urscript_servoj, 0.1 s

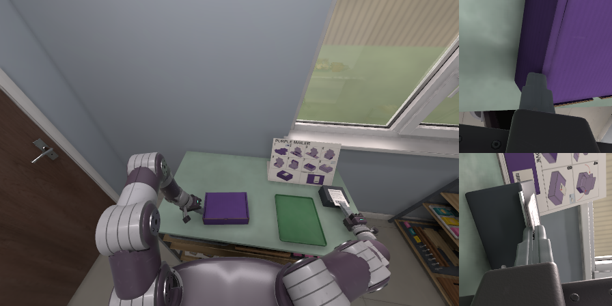R joints 71 99 22 18 -81 -74 -48, 437 -640 85, 99 2 -10, 10 -1 99, 0. L joints 9 37 42 91 72 27 -78, 414 145 88, 8 -42 -90, 0 -91 42, 0. Torso joints 765. Base. Camera 25 -4 886, 73 -1 -69, -1 -100 0
servoj([1.2440, 1.7352, 0.3761, 0.3082, -1.4083, -1.2948, -0.8406]) # right
rq_move(254) # right
servoj([0.1562, 0.6449, 0.7338, 1.5900, 1.2587, 0.4705, -1.3597]) # left
rq_move(255) # left
set_torso([0.765])
set_base([0.000, 0.000, 0.0000])

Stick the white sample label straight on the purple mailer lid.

servoj([1.2505, 1.4453, 0.5949, 0.4292, -1.4309, -1.2838, -0.8805]) # right
rq_move(255) # right
servoj([0.1517, 0.6519, 0.7427, 1.5779, 1.2735, 0.4636, -1.3697]) # left
set_base([0.000, 0.000, -0.0004])
